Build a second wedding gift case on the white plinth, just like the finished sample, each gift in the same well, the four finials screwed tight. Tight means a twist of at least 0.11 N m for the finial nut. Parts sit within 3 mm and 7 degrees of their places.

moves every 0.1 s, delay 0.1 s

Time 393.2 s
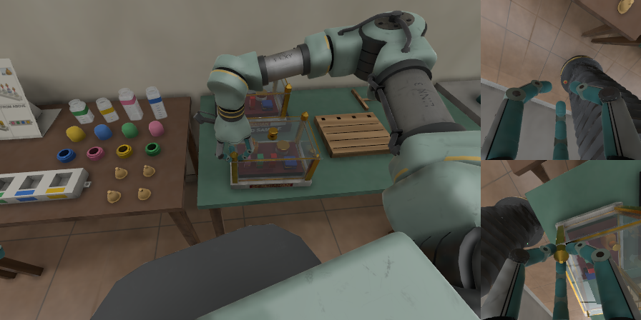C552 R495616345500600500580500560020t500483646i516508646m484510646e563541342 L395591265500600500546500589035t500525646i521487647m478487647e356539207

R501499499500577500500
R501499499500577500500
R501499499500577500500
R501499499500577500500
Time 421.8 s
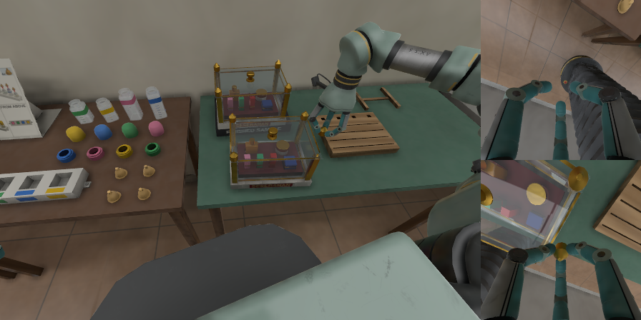C552 R563610364497600494599504510019t500482646i516509645m486508646e613548317 L395591265500600500546500589035t500525646i521487647m478487647e356539207

R486493462497437499500
R487493465496441499500t500511495i487492493m512492493
R488494469495448499500
R491494476496459500500
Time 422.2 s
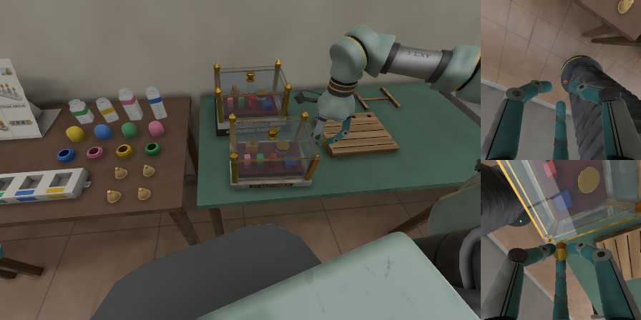C552 R559608353503600491572504569019t500482646i516509645m486508646e614546316 L395591265500600500546500589035t500525646i521487647m478487647e356539207

R494496482497471500500
hold
R498499494498492500500
hold
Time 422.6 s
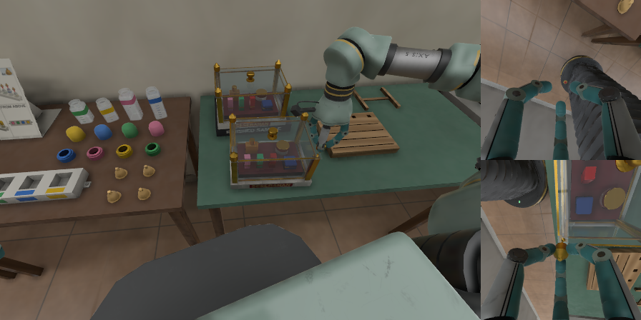C552 R557607348507599490548506588019t500482646i516509645m486508646e613544317 L395591265500600500546500589035t500525646i521487647m478487647e356539207

hold
R500499499500500500500
R501499499
R501500499
R501506499
R501513500
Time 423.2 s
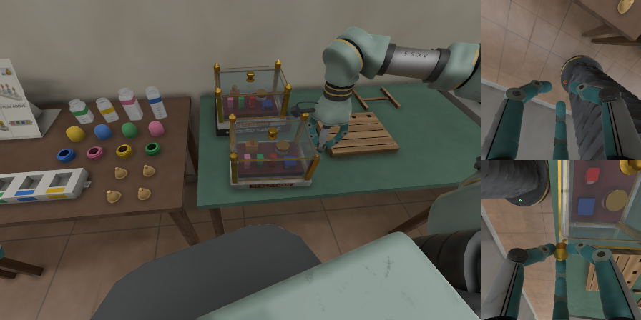C552 R557607347507599489546507588019t500482646i516509645m486508646e613544317 L395591265500600500546500589035t500525646i521487647m478487647e356539207

R501517500
R502516500501501500500
R501513499
R501510499
